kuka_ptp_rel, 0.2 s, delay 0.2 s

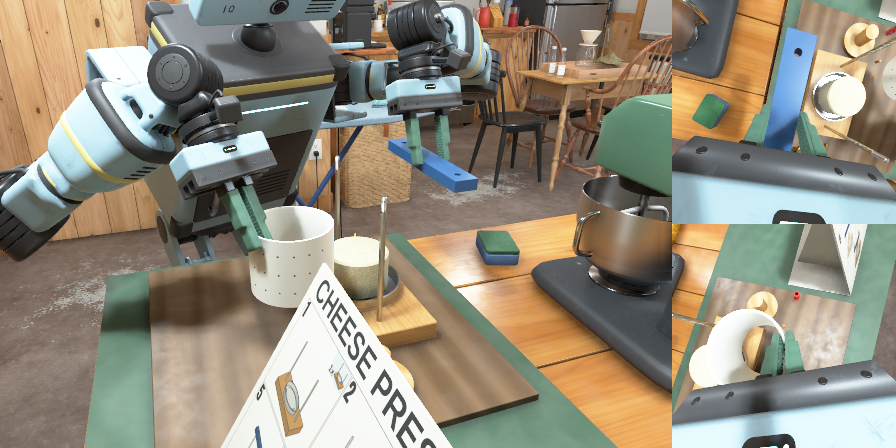R joints 98 49 -39 113 -119 101 39, 576 -284 204, 57 6 -82, 11 -99 0, 5. L joints 127 25 -70 103 82 -99 -124, 535 66 226, 35 -12 -93, -34 -94 0, 37. Torso joints 354. Base. Camera 1060 -555 476, -71 57 -42, 63 78 0

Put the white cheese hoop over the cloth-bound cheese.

R: PTP_REL {A1 7.63, A2 -2.98, A3 -9.19, A4 0.94, A5 2.18, A6 -1.26, A7 8.19}
R: GRIP(0.4)
L: PTP_REL {A1 0.05, A2 -0.03, A3 0.02, A4 -0.09, A5 0.02, A6 -0.03, A7 -0.06}
L: GRIP(27.3)
